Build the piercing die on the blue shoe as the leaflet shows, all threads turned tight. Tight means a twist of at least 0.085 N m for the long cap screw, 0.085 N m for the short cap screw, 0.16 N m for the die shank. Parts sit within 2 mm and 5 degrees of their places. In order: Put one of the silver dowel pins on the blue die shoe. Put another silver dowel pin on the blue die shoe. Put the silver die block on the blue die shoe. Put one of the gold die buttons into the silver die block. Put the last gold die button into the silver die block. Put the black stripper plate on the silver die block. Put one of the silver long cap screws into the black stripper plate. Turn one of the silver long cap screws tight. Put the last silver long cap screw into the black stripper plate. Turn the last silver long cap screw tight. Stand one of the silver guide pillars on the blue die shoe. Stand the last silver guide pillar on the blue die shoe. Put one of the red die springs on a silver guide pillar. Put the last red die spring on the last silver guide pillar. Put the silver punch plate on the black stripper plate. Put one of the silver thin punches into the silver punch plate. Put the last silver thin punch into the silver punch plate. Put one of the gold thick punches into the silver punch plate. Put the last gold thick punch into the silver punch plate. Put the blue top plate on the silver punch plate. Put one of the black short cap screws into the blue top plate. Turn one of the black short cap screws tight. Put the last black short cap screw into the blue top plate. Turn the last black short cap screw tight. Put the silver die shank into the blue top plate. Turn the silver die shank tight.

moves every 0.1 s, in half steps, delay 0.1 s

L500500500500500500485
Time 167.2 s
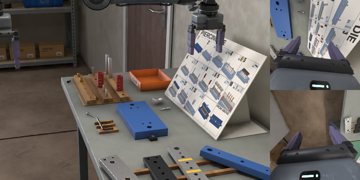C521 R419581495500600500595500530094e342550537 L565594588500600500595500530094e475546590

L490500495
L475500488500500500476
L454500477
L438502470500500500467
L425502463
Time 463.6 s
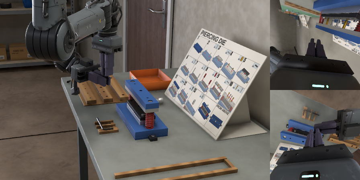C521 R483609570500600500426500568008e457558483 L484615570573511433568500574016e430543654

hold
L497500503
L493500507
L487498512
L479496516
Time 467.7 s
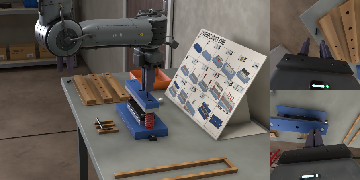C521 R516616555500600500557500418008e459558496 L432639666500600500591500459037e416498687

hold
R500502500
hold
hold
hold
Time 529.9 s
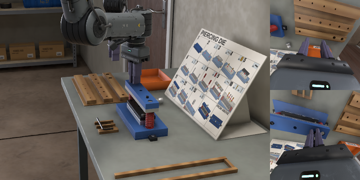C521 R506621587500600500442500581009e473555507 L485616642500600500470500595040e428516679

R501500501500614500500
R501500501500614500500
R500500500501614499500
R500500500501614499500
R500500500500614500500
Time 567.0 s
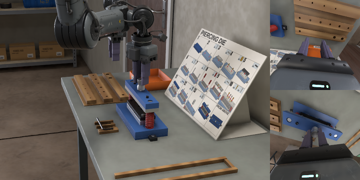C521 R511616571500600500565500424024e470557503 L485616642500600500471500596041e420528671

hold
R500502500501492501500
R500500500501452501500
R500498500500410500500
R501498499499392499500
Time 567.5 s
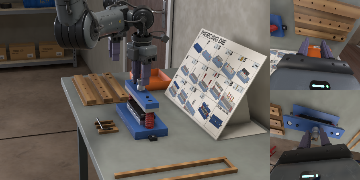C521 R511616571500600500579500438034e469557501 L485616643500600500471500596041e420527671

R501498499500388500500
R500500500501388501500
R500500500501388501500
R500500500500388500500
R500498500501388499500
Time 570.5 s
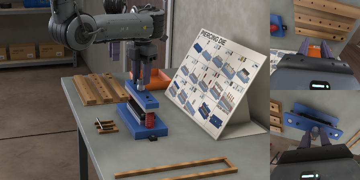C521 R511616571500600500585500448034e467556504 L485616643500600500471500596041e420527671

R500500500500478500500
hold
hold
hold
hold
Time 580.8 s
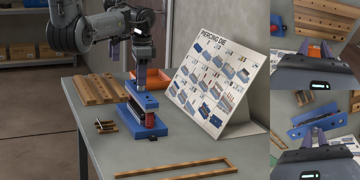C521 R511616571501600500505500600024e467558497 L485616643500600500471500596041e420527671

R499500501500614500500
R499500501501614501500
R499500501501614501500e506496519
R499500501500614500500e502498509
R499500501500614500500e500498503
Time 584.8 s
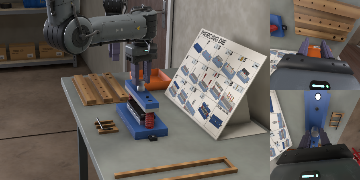C521 R511616571500600500429500429034e465557500 L485616643500600500471500596041e420527671

R500500500500390500500
R500500500500390500500e512496516
R501500501500388500500e505498512
R499500501500388500500e500500506
R499500499500388500500e499500501
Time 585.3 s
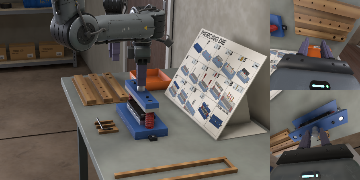C521 R511616571500600500528500404034e468557503 L485616643500600500471500596041e420528671

R500500500500388500500e499498499
R500502500499388501500e500500497
R500502500500396500467e499500499
R500500500500436500500
R501500499500478500500
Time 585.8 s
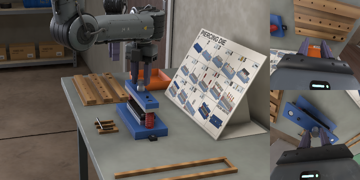C521 R511617571500600500592500461034e468557503 L485616643500600500471500596041e420527671

hold
hold
hold
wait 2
R499500501500548500500
R499500501500594500500
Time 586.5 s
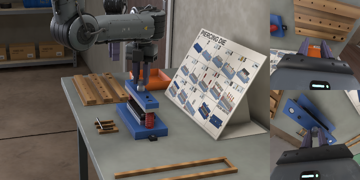C521 R511617571500600500592500460024e468557504 L485616643500600500471500596041e420528671

R499500501500610500500
R499500501500612500500
R499500501500614500500
R499500501500614500500
R499500501500614500500
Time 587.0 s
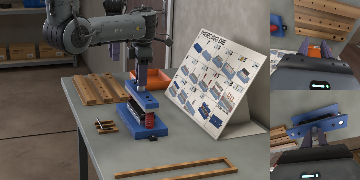C521 R511617571500600500511500401024e464558499 L485616643500600500471500596041e420528671

R499500501500612500500
R499500501500612500500
R499500501500614500500
R499500501500612500500
R499500501500612500500
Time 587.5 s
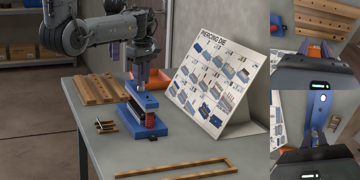C521 R511617571500600500418500442024e462558495 L485616643500600500471500596041e420528671

R499500501500614500500
R499500501500612500500
R499500501500612500500
R499500501500612500500
R499500501500612500500
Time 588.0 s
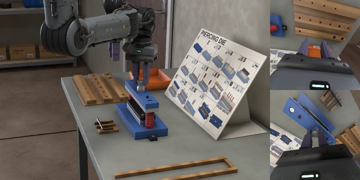C521 R511617571500600500410500544024e463558494 L485616643500600500471500596041e420528671

R499502501500612500500
R499502501500612500500e512496519
R499504501500614500500
R499504501500612500500
R499504501500612500500
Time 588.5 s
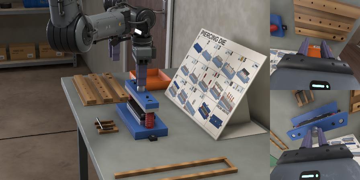C521 R511617571500600500495500600024e466558497 L485616643500600500471500596041e420527671

R499504501500614500500
R499504501500612500500
R499504501501612501500e500496521
R499504501501614501500e495500510
R499504501500616500500e494500503
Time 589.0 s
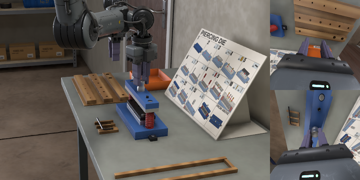C521 R511617571500600500584500554025e469557503 L485616643500600500471500596041e420527671

R500504500500616500500e496498504
R499504499500614500500e494498505
R499506499500616500500e496500504
R499506499499616501500e496500504
R499506499499608501500e494500503
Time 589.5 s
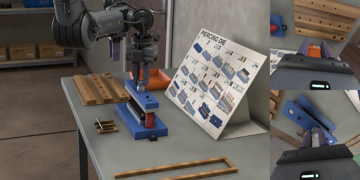C521 R511617571500600500588500452025e468557503 L485616643500600500471500596041e420527671

R497506500500568500500
R497504500500526500500
hold
R497504500
R499500501500500500500
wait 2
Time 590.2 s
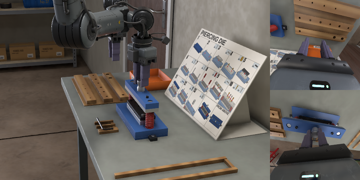C521 R511618571500600500562500422024e468556504 L485616643500600500471500596041e420527671

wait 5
R500500500500500500510
hold
hold
hold
hold
R500500500
hold
hold
R500484500500502500527
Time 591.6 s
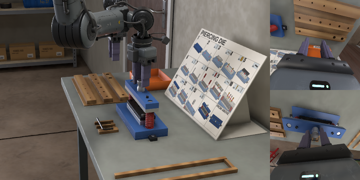C521 R511618571500600500562500422034e468556504 L485616643500600500471500596041e420527671

R500466500500502500537
R503446500e564494463
R500434500e567492460
R499434499e561488469
R499444499
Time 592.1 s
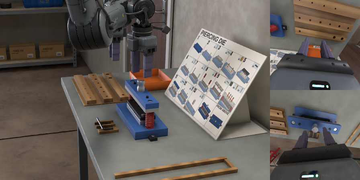C521 R511607571501600500561500421059e480555497 L485616643500600500471500596041e420527671

R500460500
R499474501
R499486501
hold
R500500500
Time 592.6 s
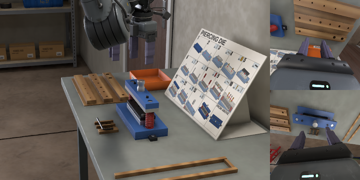C521 R511597571500600500561500421071e489553493 L485616643500600500471500596041e420527671

hold
hold
hold
hold
hold
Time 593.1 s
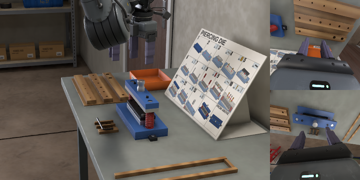C521 R511597571500600500561500421071e489553494 L485616643500600500471500596041e420527671

hold
hold
hold
hold
hold
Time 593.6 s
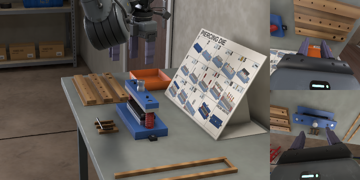C521 R511597571500600500561500421071e489553494 L485616643500600500471500596041e420527671

done
